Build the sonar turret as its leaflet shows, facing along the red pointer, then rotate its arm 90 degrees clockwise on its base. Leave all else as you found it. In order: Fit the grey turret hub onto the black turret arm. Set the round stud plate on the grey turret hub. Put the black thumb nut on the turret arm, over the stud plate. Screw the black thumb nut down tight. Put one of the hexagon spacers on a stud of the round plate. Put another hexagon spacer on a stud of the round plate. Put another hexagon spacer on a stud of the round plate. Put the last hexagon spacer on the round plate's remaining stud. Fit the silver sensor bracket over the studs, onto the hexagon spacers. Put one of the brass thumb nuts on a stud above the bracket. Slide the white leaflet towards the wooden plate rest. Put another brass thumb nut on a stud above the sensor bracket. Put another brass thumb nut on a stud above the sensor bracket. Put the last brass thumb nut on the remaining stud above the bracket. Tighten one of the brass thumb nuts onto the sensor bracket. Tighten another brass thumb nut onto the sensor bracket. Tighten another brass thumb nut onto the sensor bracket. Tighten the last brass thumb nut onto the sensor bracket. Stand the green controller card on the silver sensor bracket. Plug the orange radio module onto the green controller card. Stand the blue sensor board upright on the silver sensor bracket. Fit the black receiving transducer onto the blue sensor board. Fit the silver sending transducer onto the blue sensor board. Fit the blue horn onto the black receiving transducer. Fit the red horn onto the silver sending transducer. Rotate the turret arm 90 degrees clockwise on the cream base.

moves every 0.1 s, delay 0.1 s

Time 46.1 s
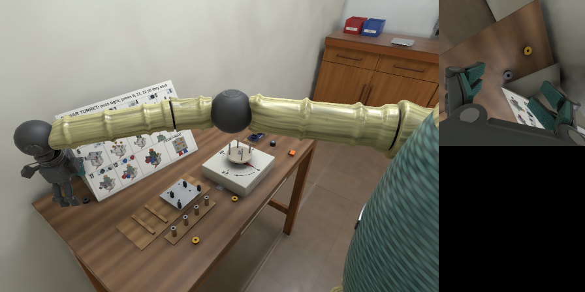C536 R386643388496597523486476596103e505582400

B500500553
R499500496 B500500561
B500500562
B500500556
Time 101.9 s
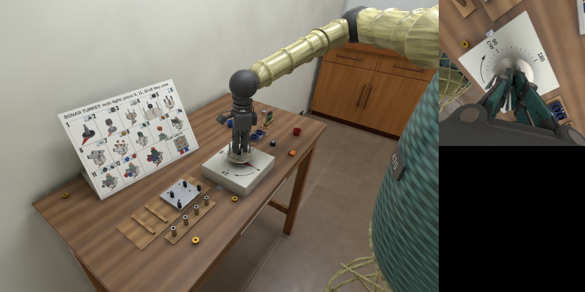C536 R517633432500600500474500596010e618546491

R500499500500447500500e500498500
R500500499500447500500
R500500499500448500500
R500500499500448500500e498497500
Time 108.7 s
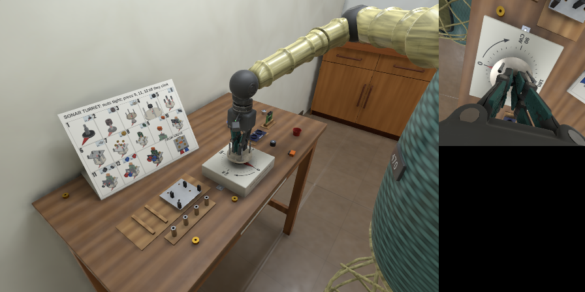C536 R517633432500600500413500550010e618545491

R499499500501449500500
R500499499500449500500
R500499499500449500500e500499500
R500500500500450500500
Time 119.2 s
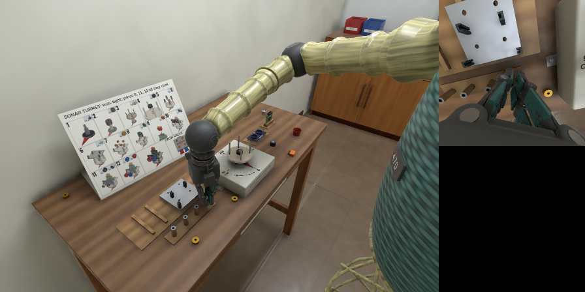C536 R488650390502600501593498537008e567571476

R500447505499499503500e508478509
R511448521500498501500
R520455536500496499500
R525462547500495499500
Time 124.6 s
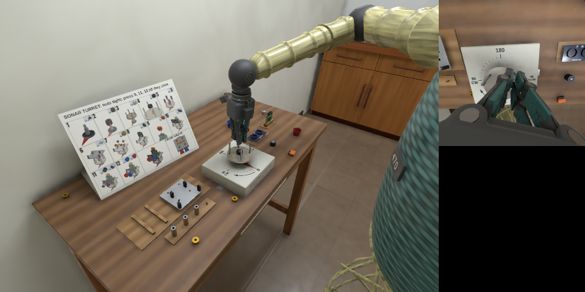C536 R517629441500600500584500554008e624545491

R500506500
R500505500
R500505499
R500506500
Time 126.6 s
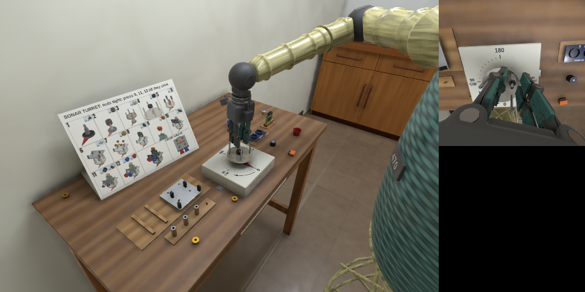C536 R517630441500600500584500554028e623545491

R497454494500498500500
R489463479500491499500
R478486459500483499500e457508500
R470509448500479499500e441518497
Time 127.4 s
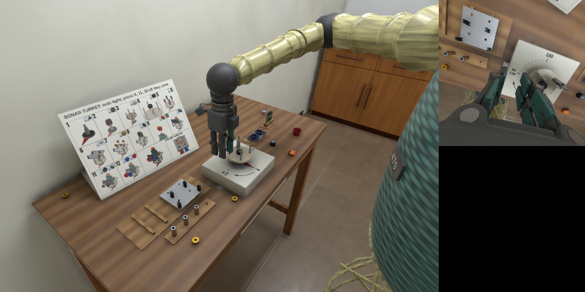C536 R500624412501600500555500583028e595550489

R470526445500478501500e441523479
R473525449500480500500e445521477
R475521455500482500500e452518477
R480516465499486501500
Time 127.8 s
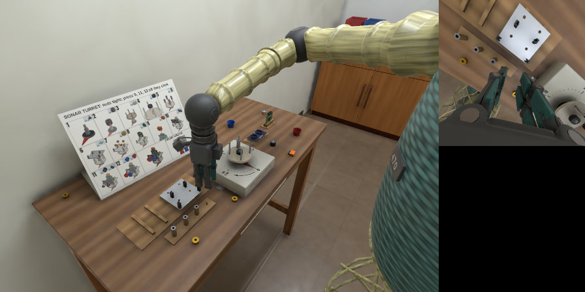C536 R486636388501600501524499597028e564562477

R486511476499490501500
R493506487500495501500
hold
hold
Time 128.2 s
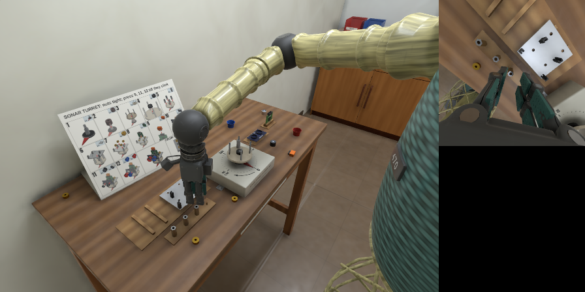C536 R482639381500600501514499599028e557564474

hold
hold
R499509499500499500505
R499518498500498500500
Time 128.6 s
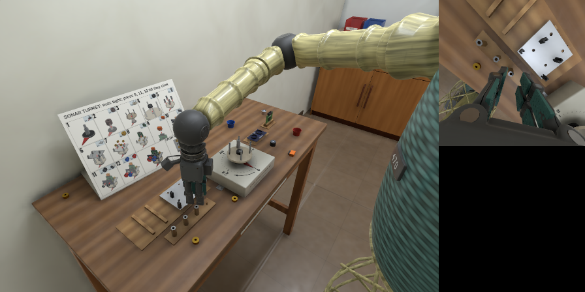C536 R482639381500600500514500599029e557564474

R499524498500498500497
R499525499e501514496
R500522499499499500500
R500515500
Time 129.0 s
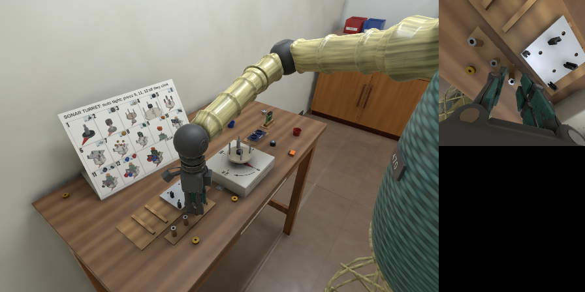C536 R482649380500600500512500599030e556568472

R500507500
R500502499
hold
hold
R500499500500500500470
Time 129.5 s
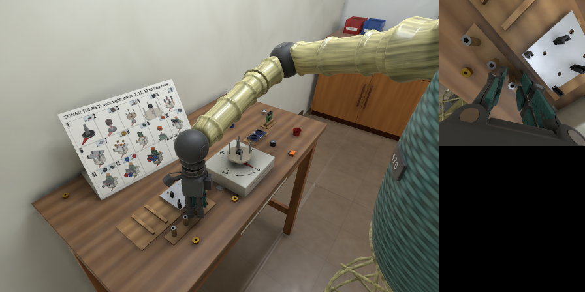C536 R482652380500600499511501599030e557570471

hold
R500500500
hold
hold
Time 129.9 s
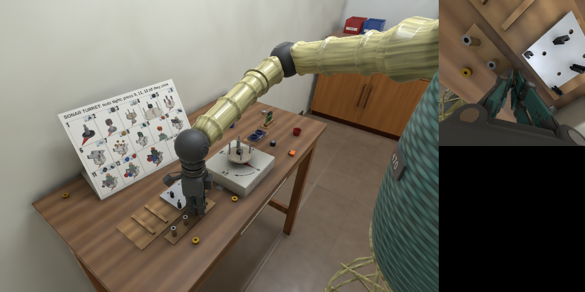C536 R482652381500600499511501599008e557570471

hold
R500498500
R500490500
R500479500
R503464502e502485506
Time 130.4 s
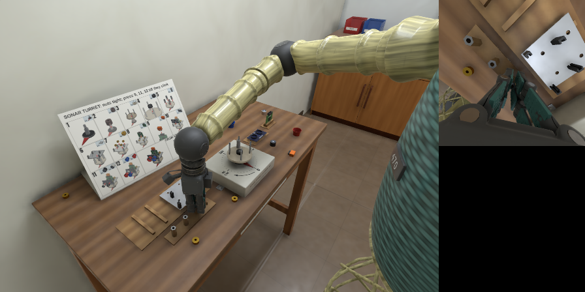C536 R482648381500600499512501599008e557568472

R507454506e508481510
R516454518
R526459532
R534467540
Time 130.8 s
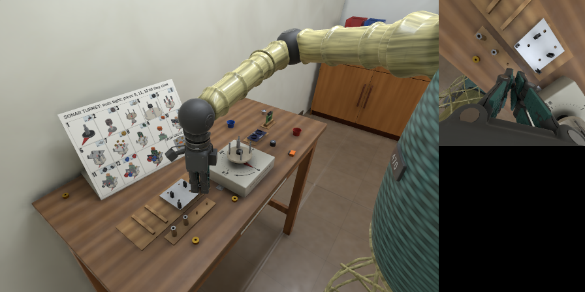C536 R487631386499600500511501599008e561561477

R538473544e558479524
R539476545e563482521
R539476545
R538475545
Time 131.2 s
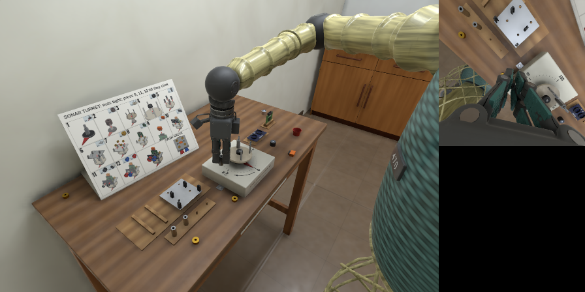C536 R503619405499600499511501599008e586551487

R538475546
R539478546
R537482544
R529497534
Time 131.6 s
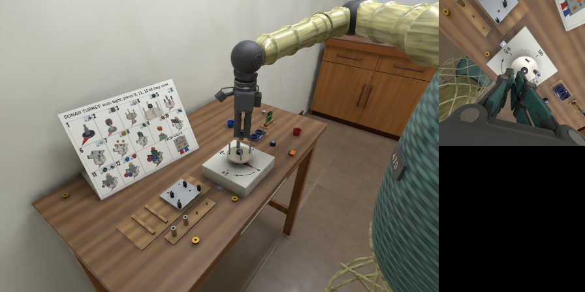C536 R519609424499600499511501599008e615540491

R520512523
R509520512e514505498
R502519504501501500500
R500514500
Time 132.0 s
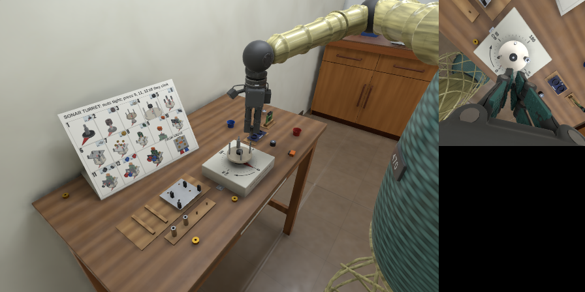C536 R526614433500600499512501599008e631538490

R500509499
R501506499
R500504499
R500503499
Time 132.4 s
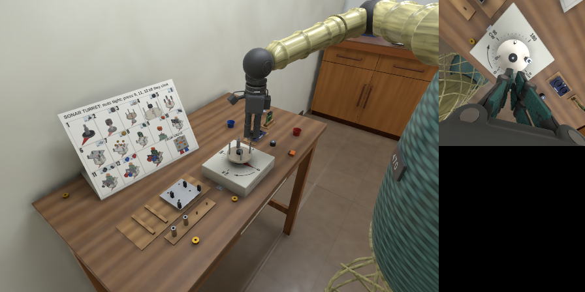C536 R527618433500600500512500599008e630539490

R500502499
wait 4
R500500500
hold
hold
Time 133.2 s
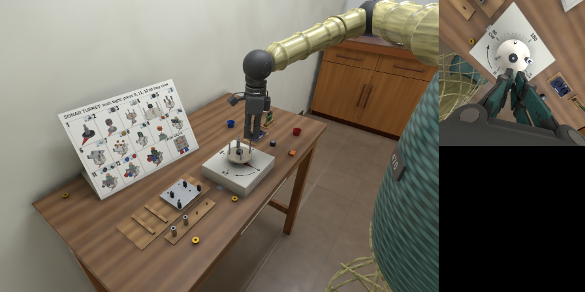C536 R527619433500600500512500599008e630540490

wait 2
R499500499
R499502498
R500504499
R500504499
R501502499
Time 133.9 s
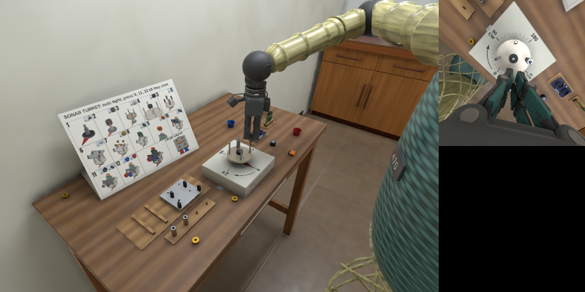C536 R526620433500600500512500599008e630540490

hold
R499500499
R498501499
R499501500
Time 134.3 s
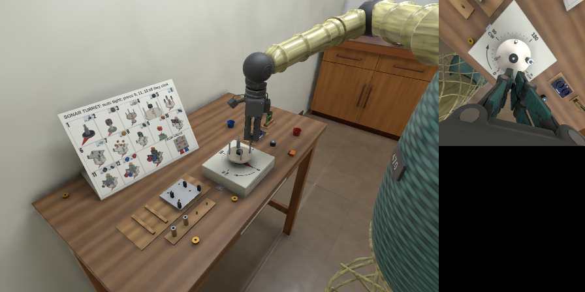C536 R526621433500600500512500599008e630540490

R500501501
R500501500
R500502499
R500504499
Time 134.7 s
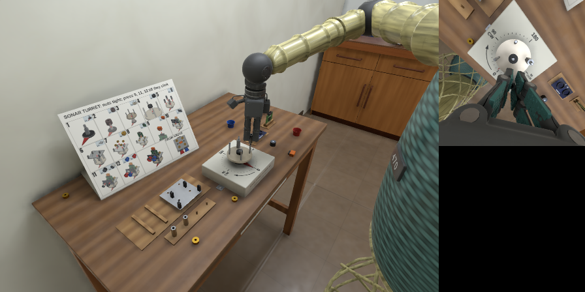C536 R526621433500600500512500599008e629540490

R500506499
R500506499
R500505499
R500505499
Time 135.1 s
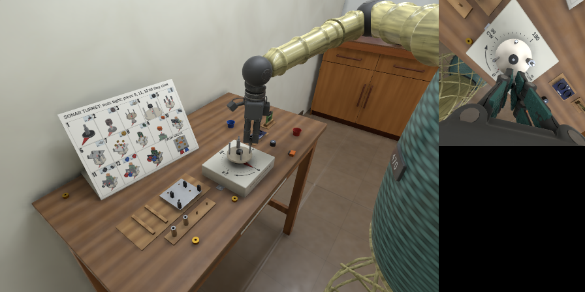C536 R526624433500600500512500599008e629541490

R500505499
R499505499
R499505499
R500505499
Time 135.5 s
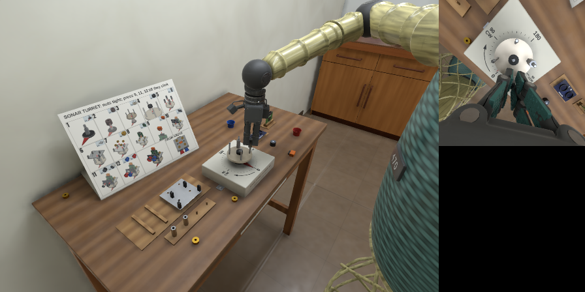C536 R526627433500600500512500599008e628542491

R500505500
R500505500
R500505499
R500506499
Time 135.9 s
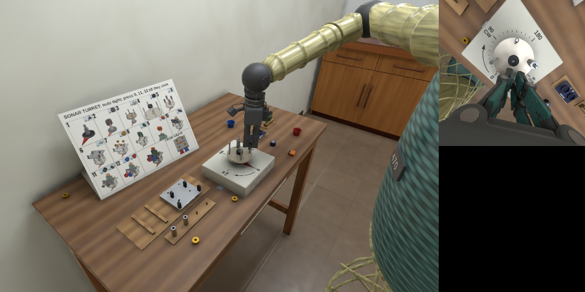C536 R526629433500600500512500599008e628542491

R500506500
R500505500
R500505499
R500505499
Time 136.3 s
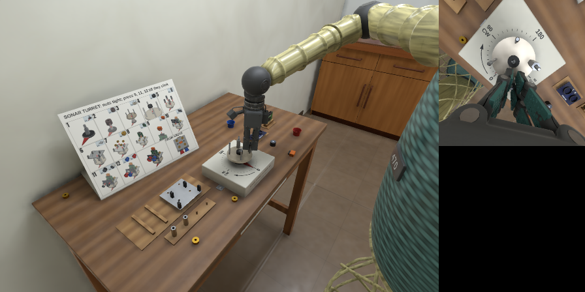C536 R526631433500600500512500599008e627543491

R499505499
R500505500
R500505500
hold
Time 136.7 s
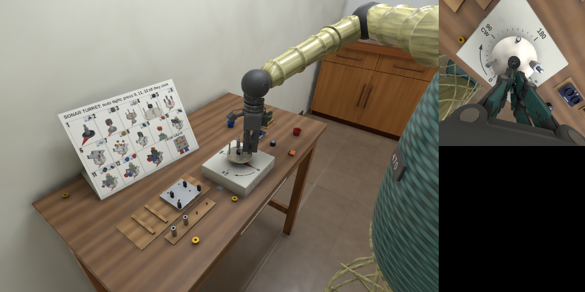C536 R526633433500600500512500599008e627543491

R500500500
hold
hold
hold
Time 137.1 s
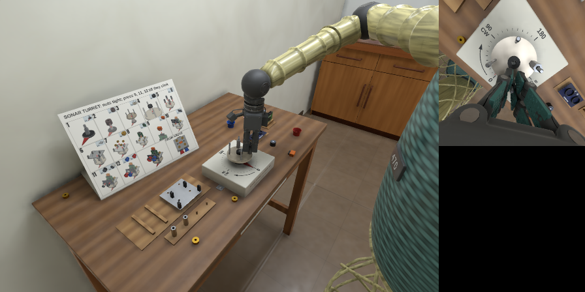C536 R526633433500600500512500599008e627543491

hold
hold
R500500500500500500520
hold
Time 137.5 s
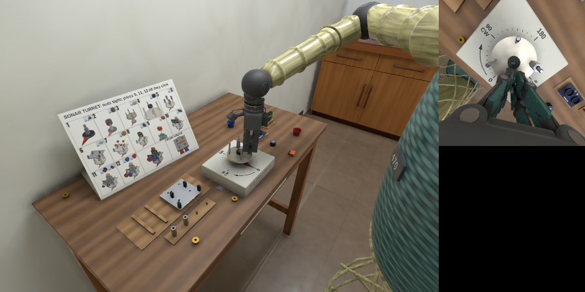C536 R526633433500600500512500599014e627543491

hold
hold
R500498499
R500491499
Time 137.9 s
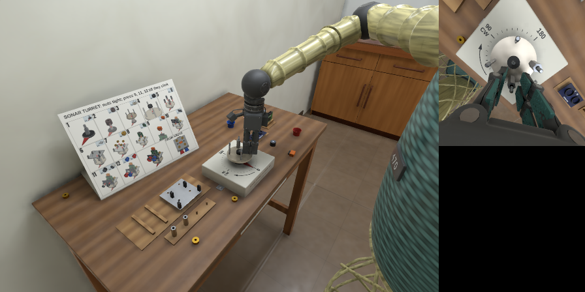C536 R526633433500600500512500599028e627543491

R499480499
R498465498
R495455494
R483465479
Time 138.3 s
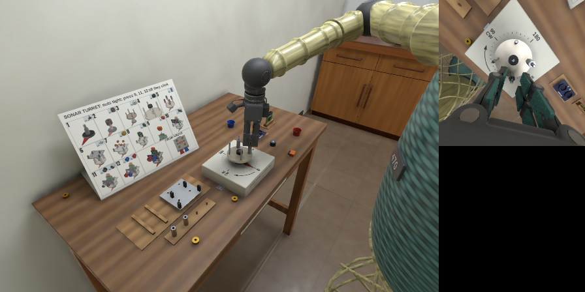C536 R526619432499600500512500599028e628539491

R470485464e448509501
R461504455e433517499
R459517453e429519495
R461521452e429520490
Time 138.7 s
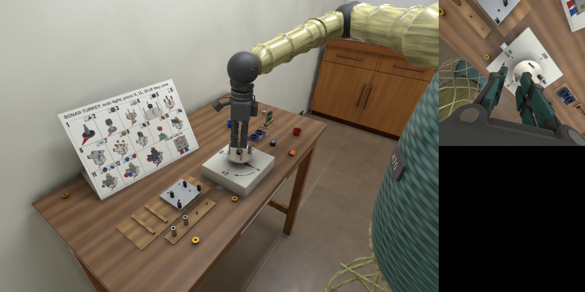C536 R513618417500600500512500599028e611543491

R462521452e432522486
R462521452500501500500e434521482
R461522453e436521478
R460522453e439520475
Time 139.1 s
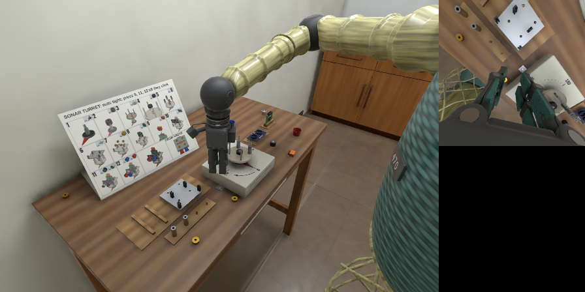C536 R496627397501600500513500599028e580551485

R462521453e442521471
R466519456e450520471
R470517462
R477512472
